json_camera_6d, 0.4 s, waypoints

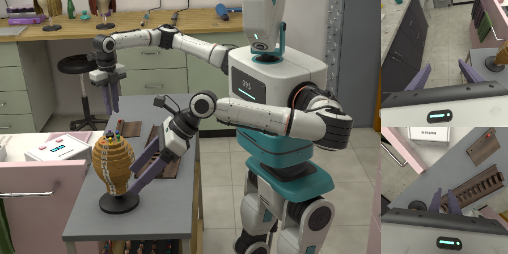R -293 -63 1898, 5 89 44, 75 -33 58, 20. L -138 127 1259, -66 70 27, -9 -44 89, 91. Base. Camera 994, -6 -89 -45
{"right": {"position": [-0.293, -0.063, 1.898], "rotation": [-0.660, -0.303, 0.687, 0.749, -0.328, 0.575], "gripper": 0.020}, "left": {"position": [-0.138, 0.127, 1.259], "rotation": [-0.747, -0.564, -0.353, -0.093, -0.436, 0.895], "gripper": 0.091}, "base": [0.000, 0.000, 0.000]}

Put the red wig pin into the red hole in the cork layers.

{"right": {"position": [-0.305, -0.071, 2.043], "rotation": [-0.759, -0.252, 0.601, 0.649, -0.374, 0.663], "gripper": 0.020}, "left": {"position": [-0.138, 0.127, 1.259], "rotation": [-0.748, -0.563, -0.353, -0.095, -0.436, 0.895], "gripper": 0.091}, "base": [0.000, 0.000, 0.000]}
